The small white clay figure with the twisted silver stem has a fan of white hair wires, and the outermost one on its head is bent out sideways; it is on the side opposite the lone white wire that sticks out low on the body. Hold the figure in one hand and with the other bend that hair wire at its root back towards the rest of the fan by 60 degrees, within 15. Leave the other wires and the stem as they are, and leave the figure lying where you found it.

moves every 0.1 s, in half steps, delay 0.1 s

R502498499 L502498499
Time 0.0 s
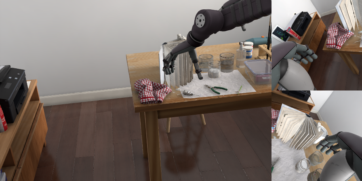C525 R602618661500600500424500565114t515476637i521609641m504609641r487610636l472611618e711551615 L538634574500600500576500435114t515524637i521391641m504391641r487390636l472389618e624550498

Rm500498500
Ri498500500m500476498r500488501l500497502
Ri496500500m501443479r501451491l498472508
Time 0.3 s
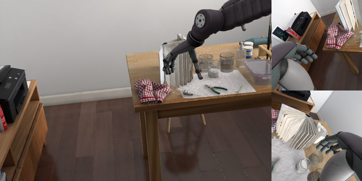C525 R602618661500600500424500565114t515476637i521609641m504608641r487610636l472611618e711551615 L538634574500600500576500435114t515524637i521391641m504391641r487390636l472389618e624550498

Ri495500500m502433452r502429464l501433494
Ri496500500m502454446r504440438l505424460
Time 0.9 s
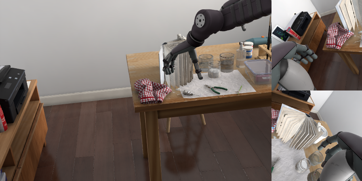C525 R602618661500600500424500565082t515475637i515609641m507535582r492531576l477530566e711551615 L538634574500600500576500435114t515524637i521391641m504391641r487390636l472389618e624550498

Rm500500498l501501497 Lt508495502i500496499m500499500
Lt538472503i502482494m500491500r500495499l500499500
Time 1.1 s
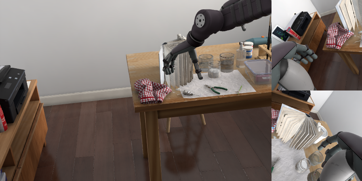C525 R602618661500600500424500565082t515475637i515609641m506535581r491532572l478531565e711551615 L538634574500600500576500435114t515524637i521391641m504391641r487390636l472389618e624550498

Lt566435490i503471487m500467495r498482496l497494496
Lt562403466i505460475m500458490r497466489l494487491
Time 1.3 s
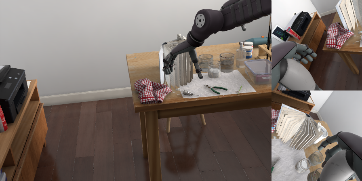C525 R602618661500600500424500565082t515475637i515609641m507535580r492532571l478532563e711551615 L538634574500600500576500435112t539509641i522379637m504385641r487387635l472389618e624550498

Lt518392447i504474482m500454478r496462483l489479483
Lt483420455i502487490m500474484r496473484l489479481
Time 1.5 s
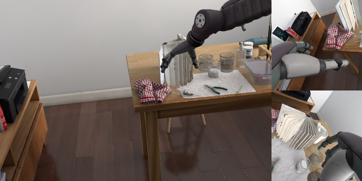C525 R602618661500600500424500565082t515475637i515609641m507535580r492532571l478532563e711551615 L538634574500600500576500435077t590445619i525353622m504352634r485363629l468382614e624550498

Lt474457476i501492491m500487489r498487489l493490490
Lt484486493i501496496r499493493l497496495
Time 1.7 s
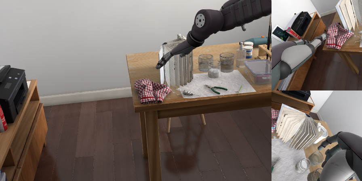C525 R602618661500600500424500565082t515475637i515609641m507535580r492532571l478532563e711551615 L538634574500600500576500435035t574391588i526347617m504334621r483346618l461370604e624550498

Lt493502507i502507507m500527518r500511509l500501501
Lt490513515i503519517m501599520r504567526l503531515
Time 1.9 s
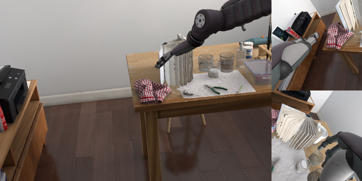C525 R602618661500600500424500565082t515475637i515609641m507535580r492532571l478532563e711551615 L538634574500600500576500435031t565385585i527343612m504333620r482342614l460371605e624550498

Lt481520518i502535525m501632473r508621494l512583505
Lt474521514m501600428r508611442l518596462
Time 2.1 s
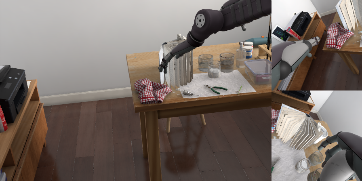C525 R602618661500600500424500565082t515475637i515609641m507535580r492532571l478532563e711551615 L538634574500600500576500435000t558393597i529357626m504400646r485385638l462389616e624550498

Lt479511505m501538430r505558423l514562437
Lt490506502i500508503l507517449
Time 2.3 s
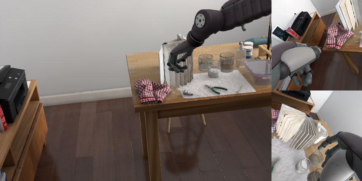C525 R602618661500600500424500565082t515475637i515609641m507535580r492532571l478532563e711551615 L538634574500600500576500435000t541406605i529377638m505470585r491471592l475467592e624550498

Lt498503500m500498492
Rt500501500i500499500 Lt500504501r500499496l501499495
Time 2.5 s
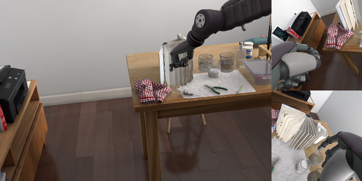C525 R602618661500600500424500565082t515475637i515609641m507535580r492532571l478532563e711551615 L538634574500600500576500435000t535408605i529381640m506469569r491472564l478471559e624550498

R496506495501504502500t500511502i500488500 L499504504500504500500t500503500m500500499
R485516488499510504500t500513502 L497512509502512499500
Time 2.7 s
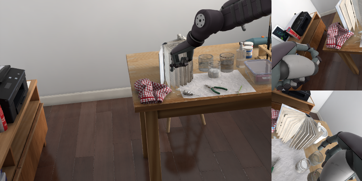C525 R602618661500600500424500565081t515475637i515609641m507535580r492532571l478532563e711551615 L538634574500600500576500435000t535411606i529383640m505468568r491471562l479470557e624550498

R471534478499518509500t500515502i500488500 L491524522501522497500t499500500
R456548470496526514500i500488500 L485536530503532497500
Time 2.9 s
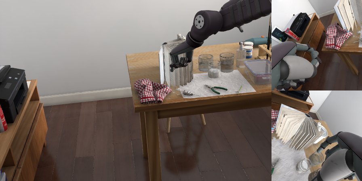C525 R601619660499600500426499568066t515485639i515598641m507535580r492532571l478532563e710551615 L538636575500600500573500432000t535411605i529383640m506469567r491471561l479470557e623550498

R445562464497534516500i500488500 L480546541503540497500
R440568459496538518500i500488500 L477554546505544496500
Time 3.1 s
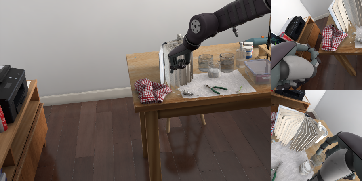C525 R597624658495600499432497573055t515493643i515591641m507535580r492532571l478532563e708551615 L536639578502600501566499425000t534411606i529383640m506469567r491471561l479470557e620552500

R436572454496540520500t500504498i500488500 L478556548505546496500
R436572454496540520500t500510499i500488500 L476556548505548496500
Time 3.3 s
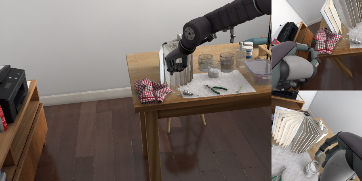C525 R591629654490599499441495580052t515493640i515584641m507535580r492532571l478532563e704552614 L534644581503600501556499417000t534411606i529383640m506469567r491471561l479470557e614555503

R434574455496542520500t500511500i500488500 L478556548505548496500
R434574455496542520500t500511500i500489500 L476556548505548496500
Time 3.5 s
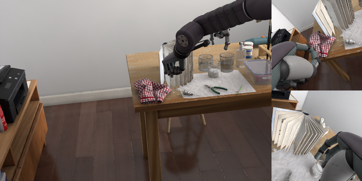C525 R585636651484599499451493587041t515500640i515576641m507535580r492532571l478532563e698553613 L532648586504600502544500410000t534411606i530383640m506469567r491471561l479470557e607559505

R434574455496542520500t500509500i500495500 L477556550505548496500
R434574455496540520500t500508500i500496500 L477556550505548496500
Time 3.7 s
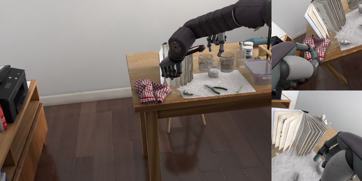C525 R579642647479598500462492592031t515506640i515569641m507535580r492532571l478532563e691555612 L530653590506600502532500405000t534411606i530383640m506469567r491471561l479470557e600565507

R434574455496542520500t500507500 L477556550505548496500
R434574455496542520500t500507500 L479556549504548494500
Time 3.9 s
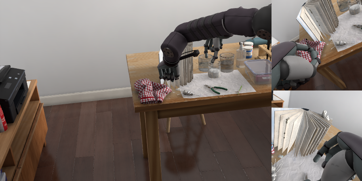C525 R573648643474596502473491596025t515511640i515567641m507535580r492532571l478532563e684558610 L528658594507600503518501402000t534411606i530383640m506469567r491471561l479470557e593572509

R435578457496538520500t500501500i500494499m500500499r500501499l500500499 L478554548504546494500
R437584462496534518500t501514497i502482494m500500496r500501497l500500497 L478552548505546496500
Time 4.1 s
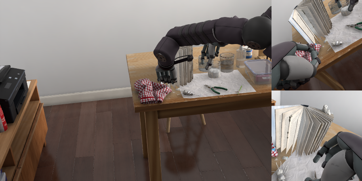C525 R567655640469595504486491599021t515515640i515566641m507535580r492532571l478532563e676561608 L526663598510600503504502400000t534411606i530383640m506469567r491471561l479470557e587580513

R446586476498524513500t500504499i500496499m500500499r500500499l499500500 L481548542503540497500
R456580489498514507500t499501500i499507501m500500501r500500501 L486542539503536497500
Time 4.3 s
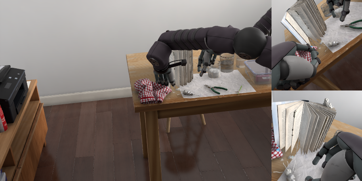C525 R561662637464593506496492600009t516521639i516555637m507535577r491533569l478532561e668566605 L524667602511599503491504401000t534411606i530383640m506469567r491471561l479470557e582589517

R470566499499506504500t499495501l500500502 L489532531501528497500
R480552503 L492524522502522499500
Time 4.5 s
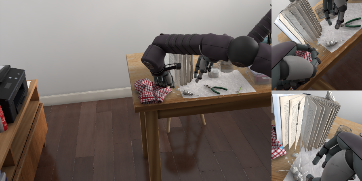C525 R558669636463593508500492600014t515519639i515563640m507535579r492532570l477532562e662571603 L523671605513599502481505402000t534411606i530383640m506469567r491471561l479470557e579597523

R490534501m500500501 L496516514502514499500
R496516501
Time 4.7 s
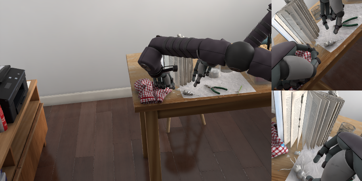C525 R556673636463592508500492600018t515518639i515566640m507535579r491533570l478532563e659575603 L522673607513599502475505403000t534411606i530383640m506469567r491471561l479470557e578603528

hold
R503500501
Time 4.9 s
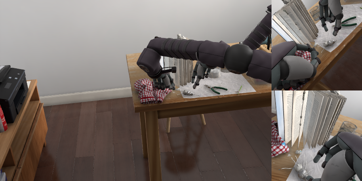C525 R555674636462592508500492600018t515518639i515567640m507535580r491533570l478532563e657576603 L522674608513599502473506404000t534411606i530383640m506469567r491471561l479470557e578606530

hold
L502498499
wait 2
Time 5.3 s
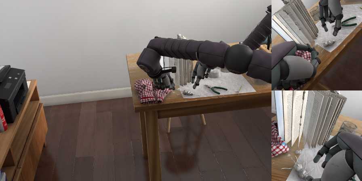C525 R555675636462592508500492600018t515518639i515567640m507535580r491533570l478532563e657576603 L521674608513599502473506404000t534411606i530383640m506469567r491471561l479470557e578606530

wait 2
R504496499 L506496500
hold
R504496501
